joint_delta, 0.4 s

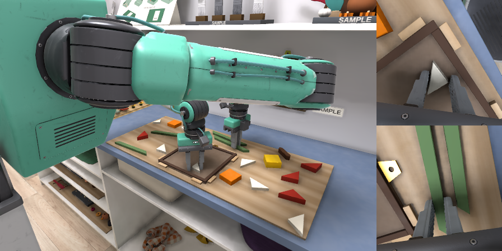R joints 79 36 -101 86 81 -72 -27, 633 -206 25, 0 0 -100, 98 -19 0, 16. L joints 70 -4 -99 92 -111 84 -36, 406 -165 27, 0 0 -100, -70 72 0, 32. Torso joints 667. Base. Camera -138 -569 484, 72 57 -41, 61 -79 -2

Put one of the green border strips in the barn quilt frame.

R505502503505503494501493 L505502504507505505503500 B500500500
